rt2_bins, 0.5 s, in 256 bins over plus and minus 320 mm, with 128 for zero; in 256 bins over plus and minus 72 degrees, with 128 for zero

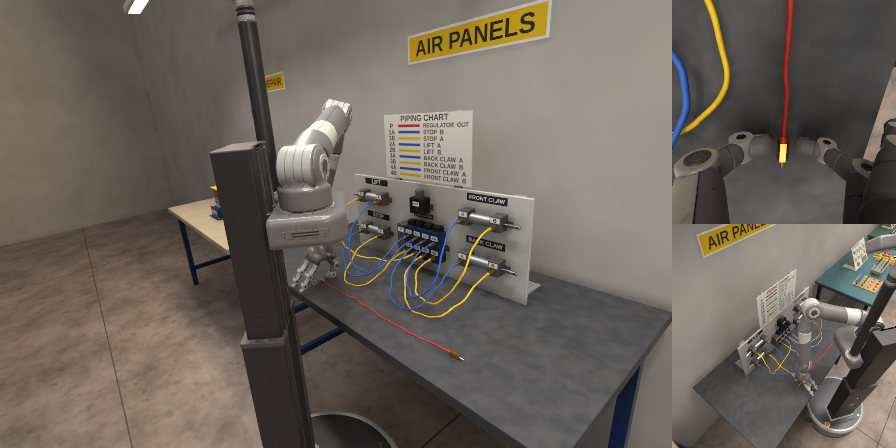R 35 407 9, 0 0 -100, -80 -60 0, 24, tips 0 -25 158, 30 125 157, 0 23 160, -30 125 157. Base. Camera 176 -952 701, -4 95 -31, 100 1 -10

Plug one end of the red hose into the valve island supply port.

0 128 128 128 128 128 128 232 128 130 128 128 128 128 128 125 128 128 128 128 128 128 128
